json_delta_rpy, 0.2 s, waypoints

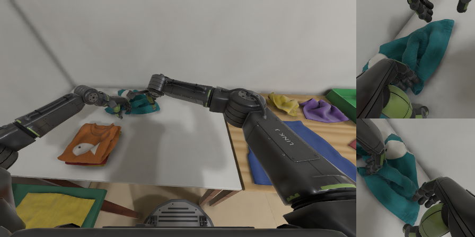R 598 142 852, 9 4 -100, 90 42 9, 47, tips 15 18 124, 21 79 126, 4 80 125, -13 81 122, -27 79 109. L 578 300 800, 0 0 -100, -90 43 0, 46, tips 15 -17 124, 21 -77 125, 4 -77 125, -13 -78 122, -28 -79 109. Base. Camera 102 3 1296, 66 0 -75, 0 -100 0

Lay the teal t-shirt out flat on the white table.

{"right": {"position": {"x": -4.0, "y": 0.0, "z": 0.0}, "rotation": {"roll": 0.7, "pitch": -1.5, "yaw": -0.4}, "grip": 0.24, "thumb": {"thumb_x": 0.6, "thumb_y": 11.7, "thumb_z": -1.5}, "index": {"index_x": 0.0, "index_y": -11.7, "index_z": -1.0}, "middle": {"middle_x": 0.0, "middle_y": -8.7, "middle_z": -0.5}, "ring": {"ring_x": 0.0, "ring_y": -11.8, "ring_z": 0.1}, "little": {"little_x": 0.0, "little_y": -8.7, "little_z": 0.2}}, "left": {"position": {"x": 1.0, "y": 0.2, "z": -7.3}, "rotation": {"roll": -0.1, "pitch": 0.0, "yaw": 0.0}, "thumb": {"thumb_x": 0.1, "thumb_y": 0.0, "thumb_z": 0.0}, "index": {"index_x": 0.0, "index_y": 0.7, "index_z": 0.0}, "middle": {"middle_x": 0.0, "middle_y": 0.3, "middle_z": 0.2}, "ring": {"ring_x": 0.0, "ring_y": -0.1, "ring_z": 0.0}, "little": {"little_x": 0.1, "little_y": -0.2, "little_z": 0.0}}, "base": {"forward": -0.7, "left": 0.0, "turn_left": 0.0}}
